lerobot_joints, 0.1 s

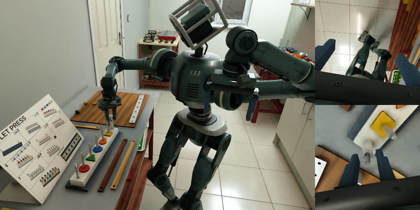R joints 61 71 -68 126 -100 91 -34, 354 -292 112, 0 0 -100, 100 -6 0, 30. L joints 157 66 -120 104 -57 115 -111, 336 350 424, 0 0 -100, 50 -86 0, 110. Torso joints 395. Base. Camera 874 622 740, -61 -64 -47, -74 68 3
{"right_j1.pos": 61.1, "right_j2.pos": 71.5, "right_j3.pos": -67.9, "right_j4.pos": 125.6, "right_j5.pos": -100.5, "right_j6.pos": 90.6, "right_j7.pos": -34.1, "right_grip.pos": 28, "left_j1.pos": 156.5, "left_j2.pos": 65.8, "left_j3.pos": -120.1, "left_j4.pos": 104.0, "left_j5.pos": -57.0, "left_j6.pos": 114.8, "left_j7.pos": -111.2, "left_grip.pos": 100, "t1.pos": 394.8, "forward.pos": 0.0, "left.pos": 0.0, "turn_left.pos": 0.0}

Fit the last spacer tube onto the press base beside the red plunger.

{"right_j1.pos": 64.8, "right_j2.pos": 71.6, "right_j3.pos": -64.9, "right_j4.pos": 126.3, "right_j5.pos": -95.6, "right_j6.pos": 95.4, "right_j7.pos": -33.7, "right_grip.pos": 28, "left_j1.pos": 156.5, "left_j2.pos": 65.8, "left_j3.pos": -120.1, "left_j4.pos": 104.0, "left_j5.pos": -56.9, "left_j6.pos": 114.8, "left_j7.pos": -111.2, "left_grip.pos": 100, "t1.pos": 394.8, "forward.pos": -0.1, "left.pos": 0.0, "turn_left.pos": 0.0}
